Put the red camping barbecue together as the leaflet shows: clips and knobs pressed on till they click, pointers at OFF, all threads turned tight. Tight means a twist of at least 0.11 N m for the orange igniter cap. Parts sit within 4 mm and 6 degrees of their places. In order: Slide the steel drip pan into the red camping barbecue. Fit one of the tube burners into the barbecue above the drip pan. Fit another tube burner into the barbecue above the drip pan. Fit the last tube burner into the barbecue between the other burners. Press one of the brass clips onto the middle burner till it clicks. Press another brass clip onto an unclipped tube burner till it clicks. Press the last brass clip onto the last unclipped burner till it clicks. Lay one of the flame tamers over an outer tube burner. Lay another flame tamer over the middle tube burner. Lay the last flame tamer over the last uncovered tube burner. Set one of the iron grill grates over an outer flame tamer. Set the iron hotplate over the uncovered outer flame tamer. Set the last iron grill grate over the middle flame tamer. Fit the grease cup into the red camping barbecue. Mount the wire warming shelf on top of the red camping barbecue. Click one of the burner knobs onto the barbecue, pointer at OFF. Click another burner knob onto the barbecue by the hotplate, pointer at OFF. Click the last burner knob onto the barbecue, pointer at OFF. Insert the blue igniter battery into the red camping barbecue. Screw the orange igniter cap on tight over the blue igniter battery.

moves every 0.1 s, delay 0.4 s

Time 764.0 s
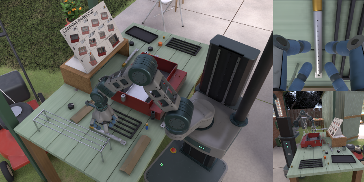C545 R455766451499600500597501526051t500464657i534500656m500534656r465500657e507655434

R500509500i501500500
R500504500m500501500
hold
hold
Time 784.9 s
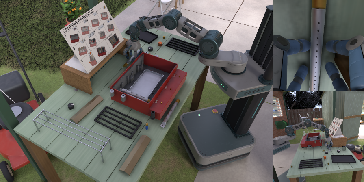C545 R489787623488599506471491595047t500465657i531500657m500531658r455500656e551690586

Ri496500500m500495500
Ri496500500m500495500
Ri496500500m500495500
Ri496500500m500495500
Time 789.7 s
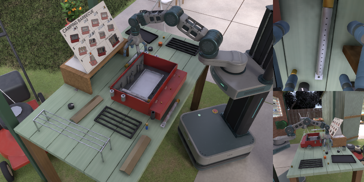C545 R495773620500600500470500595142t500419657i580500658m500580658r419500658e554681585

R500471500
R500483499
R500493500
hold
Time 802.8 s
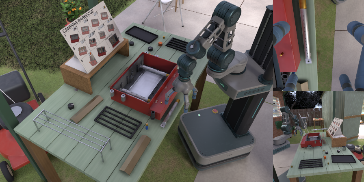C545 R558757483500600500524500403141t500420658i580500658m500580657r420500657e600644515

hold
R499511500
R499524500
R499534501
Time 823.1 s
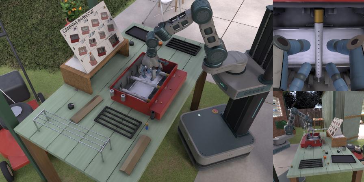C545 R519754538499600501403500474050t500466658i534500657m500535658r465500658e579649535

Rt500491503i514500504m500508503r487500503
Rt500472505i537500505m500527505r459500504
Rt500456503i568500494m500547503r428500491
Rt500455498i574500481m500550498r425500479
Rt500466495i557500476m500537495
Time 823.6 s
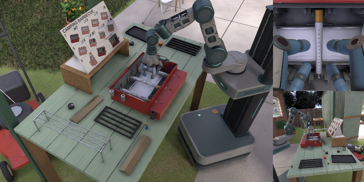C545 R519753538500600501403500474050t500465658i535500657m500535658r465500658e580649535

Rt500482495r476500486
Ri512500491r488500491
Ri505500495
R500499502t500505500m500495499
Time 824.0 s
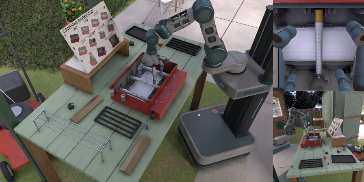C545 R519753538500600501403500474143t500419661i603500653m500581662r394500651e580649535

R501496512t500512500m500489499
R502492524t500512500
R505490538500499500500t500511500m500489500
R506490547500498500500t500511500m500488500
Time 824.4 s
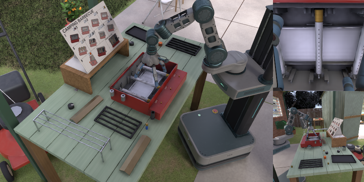C545 R519753538500600501403500474160t500407657i623500639m500593658r376500639e580649535

R508491552500498500500t500512500m500488500
R509493553500498500500t500511500m500489500
R509495552500498500500t500511500m500488500
R509496553500498500500t500511500m500488500
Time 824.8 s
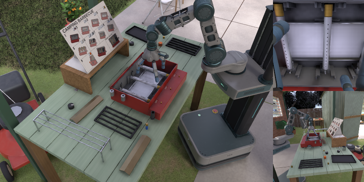C545 R520750550499600501404500473140t500421658i624500638m500580658r376500638e582647542

R509498554500498499500t500511500m500488500
R509500553500498499500t500512500m500488500
R507503553500497500500t500512500m500488500
R507505553500497500500t500512500m500488500
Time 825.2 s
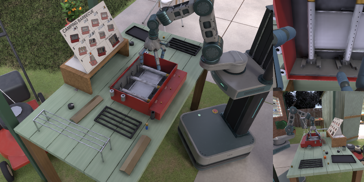C545 R523747572499600501405500470112t500435658i624500638m500567658r376500638e583647553

R506508553500498500500t500512500m500488500
R504512552500498500500t500513500m500488500
R502516551501497500500t500513500m500487500
R500521549501497500500t500513500m500487500
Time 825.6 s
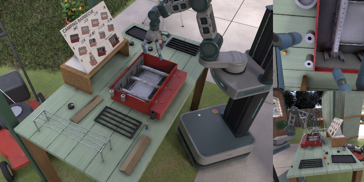C545 R526748598500600500406500466080t500452658i624500638m500551658r376500638e581649566

R496527544t500512500m500487500
R492534538500498501500t500506500m500488500
R489540526t500504500m500494500
R489541515501498501500t500502499m500498499
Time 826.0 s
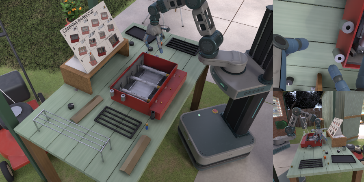C545 R527753617501600500407500462054t500465658i624500638m500539658r376500638e576655581

R492534506t500506498i499500501m500494497r501500501
R496524501t500501500i500500499m500498500r501500500
R499512499i500500499
R500504498500500500500i501500499
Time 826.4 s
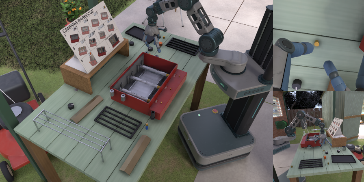C545 R523770632500600499409500459033t500475658i624500638m500527658r376500638e569666593

Rr499500499
Rr500500501
R500502500
R500511499r500500501
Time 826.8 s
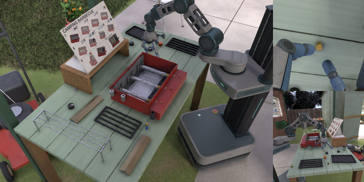C545 R522777632500600500409500459029t500476657i623500638m500525657r377500638e567669595

R500521499
R500525499
R500522499
R500513500
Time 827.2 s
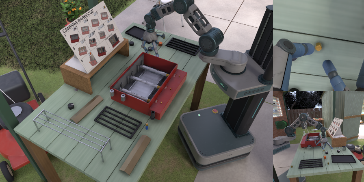C545 R522778632500600500409500459030t500476658i625500638m500525658r376500639e566670595

hold
hold
Rt500505500m500495500
hold
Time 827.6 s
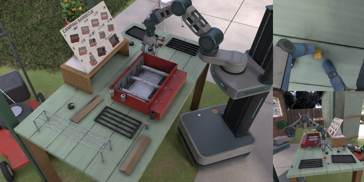C545 R522787632500600500409500459030t500476658i625500638m500525658r376500638e564675597

Rt500506500m500494500
Rt500506500m500494500
Rt500506500m500494500
Rt500506500m500494500
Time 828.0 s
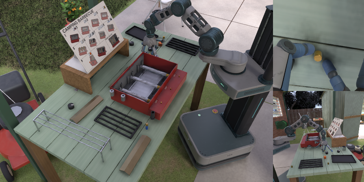C545 R522788632500600500409500459024t500479658i625500638m500522658r376500638e564675597

Rt500502499m500499499
Rt500503498i498500502m500494497
Rt500506496i494500505m500489494r503500503
Rt500508496i493500506m500486493r507500506
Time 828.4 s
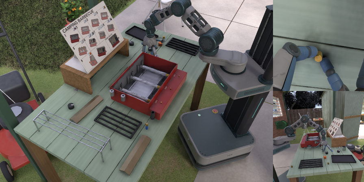C545 R522788632500600500409500459013t500485658i625500638m500517658r376500638e564675597

Ri493500506r507500506
Ri493500505r507500506
Ri493500505r507500505
Ri493500505r507500505
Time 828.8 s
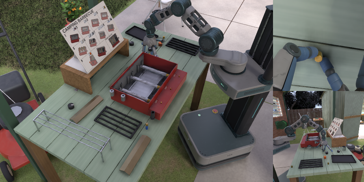C545 R522788632500600500409500459011t500486657i620500642m500516658r379500641e564675597

Ri493500505r507500505
R500498500i493500505r507500505
R501487500i493500504r507500504
R502474499500499500500i494500504r503500502
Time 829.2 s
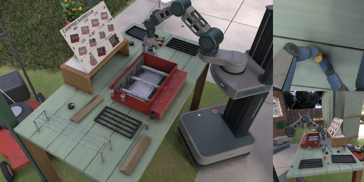C545 R522788632500600500409500459011t500486657i611500648m500516657r388500648e564675597

R506462493500496500500
R510454487500494500500i496500502r502500501
R512453479500492499500i499500500r501500500
R511456472500491499500
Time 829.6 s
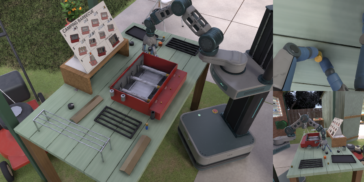C545 R522782632500600500409500459011t500486657i605500653m500516657r395500652e566672596

R505461464500490500500i499500500r502500501
R499467457499489500500i497500501r504500502e512480463
R490475453499489499500
R483482451500489499500i497500502r504500502
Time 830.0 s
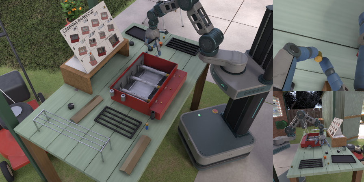C545 R527763624500600501414500449011t500486657i602500654m500516657r396500653e574658586

R478487452500490499500
R474490453499490500500r503500501
R470494453499490500500
R469498455500490500500i501500499r502500501
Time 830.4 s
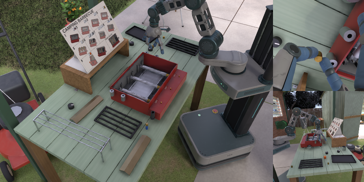C545 R524752604500600500423500436011t500486657i599500655m500516657r399500654e578651571

R468500456500491500500
R466501457500491500500
R465502458499491500500i499500500
R464504459499492500500
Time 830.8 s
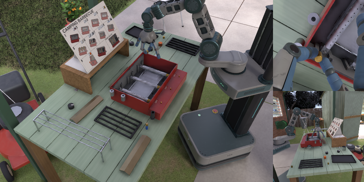C545 R512749585500600500434500425011t500486657i598500656m500516657r402500656e573652561

R465507462500493501500
R468512466500494501500
R478521477500496501500
R489529489
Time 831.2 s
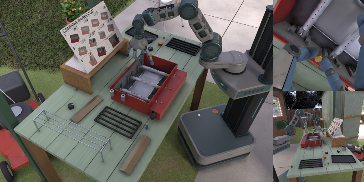C545 R498750566501600500443500418011t500486657i598500656m500516657r402500656e563658554

R496529498500499501500
R499523500
R500513501
hold
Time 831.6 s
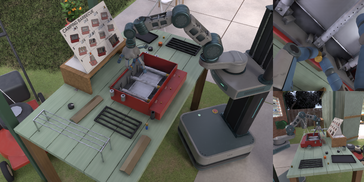C545 R488760555500600500449500414011t500486657i597500656m500516657r402500656e555666549

hold
hold
R501507500
R501513501499500499500
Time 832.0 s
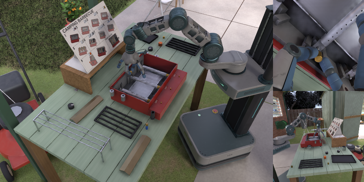C545 R488765556500600500449500414011t500486657i597500656m500516657r403500656e553668550

R500513501
R500509501500500500500
hold
hold
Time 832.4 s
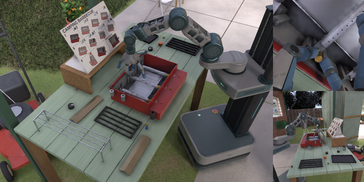C545 R489768556501600499449500414011t500486657i597500656m500516657r403500656e552670550

hold
R500501500t500505498m500490495
Rt500502499m500497498
Rt500499500m500501500
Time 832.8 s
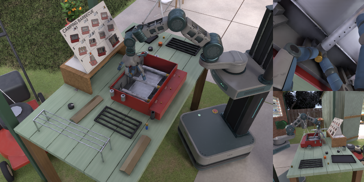C545 R488769556500600500449500414010t500487657i597500656m500516657r403500656e552670550

Rt500497500m500503500
Rt500496500m500504500
hold
hold
Rt500496501m500504501
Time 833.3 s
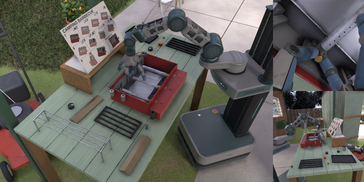C545 R488769556500600500449500414012t500486657i597500656m500517657r403500656e552670550

R500500500m500504502
R499496500t500496502m500505502
R499492500t500500501i526500483m500497499r474500482
R499491500t500513493i522500487m500479488r478500486
R499492500t500524485i512500493m500464475r488500493
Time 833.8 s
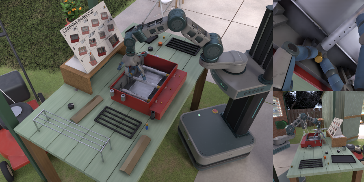C545 R488769556500600500449500414014t500484656i597500656m500518656r403500656e552670550

Rt500499502i510500491m500501503r489500492
Rt500499501i504500496m500501501r496500496
Rt500509495i499500500m500487492r501500500
Rt500500502i504500497m500503504r496500497
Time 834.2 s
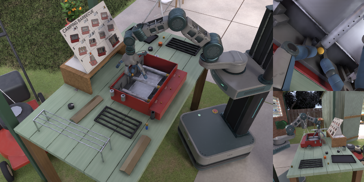C545 R488766556500600500449500414001t500489654i616500645m500509652r384500644e552669550

Rt500497504i504500497m500506506
Rt500497504m500505506
Rt500502502m500500503
Rt500504501m500496501
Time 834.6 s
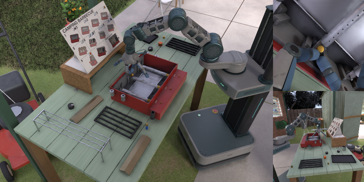C545 R488766556500600500449500414000t500491653i619500642m500506652r381500642e552669550

Rt500505500m500495500
R500504500t500505497i499500500m500491496
R500512500t500516490i495500504m500477485r503500503
R500518500t500519488i493500506m500472480r507500506
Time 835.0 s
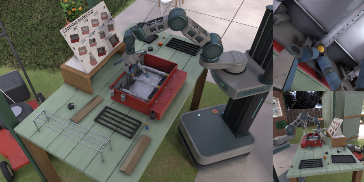C545 R488766556500600500449500414002t500490658i624500638m500511658r376500638e552669550

R500520500t500516490i493500505m500475483r507500506
R501518499t500517490i493500505m500474483r507500506
R502516498t500518489i493500505m500473481r507500505
R503511498m500471480r506500505
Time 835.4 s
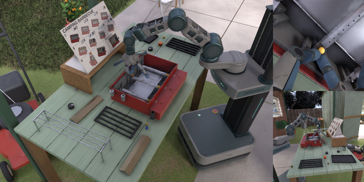C545 R488769556500600500449500414000t500493657i620500641m500507657r378500640e551671550

R503503497t500519488i496500503m500470479r504500503
R504499497i496500503m500469478r504500503
Rt500520487i495500503m500469477r501500500
Ri495500503m500468476r499500499
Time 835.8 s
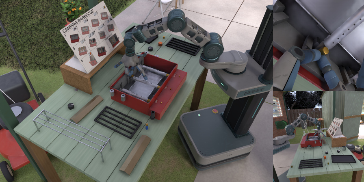C545 R487770556499600500449499414000t500493657i613500646m500508658r386500646e551672550

R501500499t500520486i495500503m500467475r500500499
Rt500521486i496500503m500467474r504500503
R501497499t500522485i497500502m500466473r506500504
R501492499i497500502m500465472r507500504
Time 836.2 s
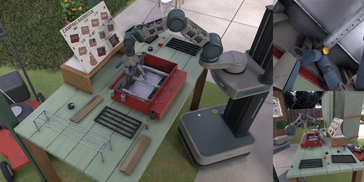C545 R488770556500600500449500414000t500494656i608500650m500507657r389500649e551671550

R502491498t500519487i500500499m500469476r503500501
R504494497t500505494i509500494m500486488r493500495
R505497496t500488500i514500491m500508498r486500490
R506498496t500483502i515500490m500516501r483500488
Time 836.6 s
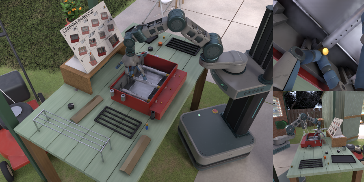C545 R488769556500600500449500414000t500495656i604500653m500507657r392500651e552670550

R505499497i511500492m500516502r487500490
R502499499t500491502i509500492
hold
hold
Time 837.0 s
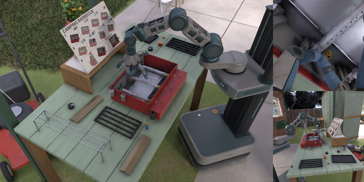C545 R490767554500600500449500414000t500490655i612500647m500509655r386500646e554668549

Ri502500499
Ri500500501
R498500497t500502499i501500500m500497499
R493499488498500501500t500505498i497500503m500492497r501500501
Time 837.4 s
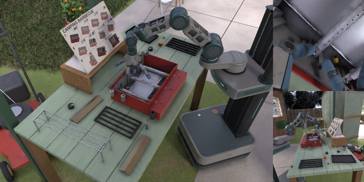C545 R491766554500600500449500414027t500477658i623500639m500523658r376500638e554667549

R487499478497499501500t500502499i500500499m500497499r500500499
R483499473496499501500t500505498i498500502m500492496r502500502
R483499473496499502500t500498501i501500499m500503501r499500499
R486499478497499502500t500501500m500497499r501500501
